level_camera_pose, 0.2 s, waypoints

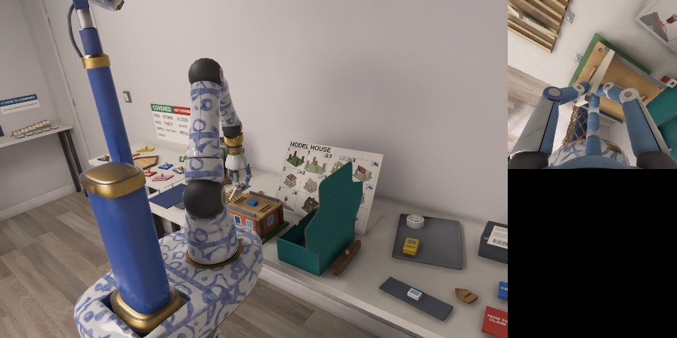R -116 587 1256, 0 100 6, 76 4 -65, 4, tips 0 -12 146, 6 6 144, -5 6 144. Base. Camera 1548, -4 38 92, 99 10 0
R471647564500600506576504435004t500500500i500500500m500500500 B500500500

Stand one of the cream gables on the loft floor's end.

R471648564500600506575504434000t500516491i487490490m513490490
